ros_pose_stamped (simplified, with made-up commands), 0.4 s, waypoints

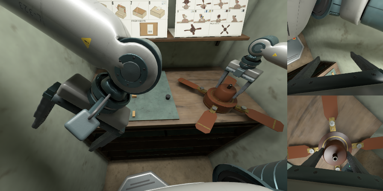R 475 -587 119, 0 0 -100, -94 -35 -1, 94. L 276 147 290, 2 71 -70, 30 67 68, 128. Base. Camera 133 -19 554, 67 -13 -73, -19 -98 0
right_pose: {position: {x: 0.4750, y: -0.5865, z: 0.1193}, orientation: {x: -0.821, y: 0.571, z: -0.001, w: 0.003}}
right_gripper: {position: 0.0945}
left_pose: {position: {x: 0.2763, y: 0.1467, z: 0.2897}, orientation: {x: -0.142, y: -0.912, z: -0.382, w: 0.049}}
left_gripper: {position: 0.1280}
base: {forward: 0.0000, left: 0.0000, turn_left: 0.000}

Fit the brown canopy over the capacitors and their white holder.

right_pose: {position: {x: 0.4748, y: -0.5866, z: 0.1186}, orientation: {x: -0.819, y: 0.573, z: -0.003, w: 0.001}}
right_gripper: {position: 0.1125}
left_pose: {position: {x: 0.2762, y: 0.1470, z: 0.2897}, orientation: {x: -0.142, y: -0.912, z: -0.382, w: 0.049}}
base: {forward: -0.0002, left: -0.0002, turn_left: 0.001}
